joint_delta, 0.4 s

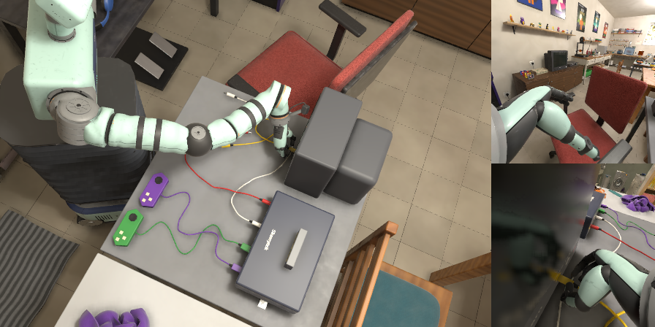R joints 86 34 -71 51 93 -120 -149, 686 -257 44, 52 -8 -85, -52 -82 -24, 5, tips 14 27 91, 15 52 92, 6 37 62. L joints 7 85 18 134 79 -60 113, 480 281 235, 36 -67 -65, -89 -45 -3, 81, tips 13 10 103, 18 -89 104, 3 -89 105. Torso joints 185. Base. Camera 398 -811 1305, 10 38 -92, 99 -13 5

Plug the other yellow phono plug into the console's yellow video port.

R505487480552551432737508t500494500i499505500m500500500 L501500499499500501499500 B500500500
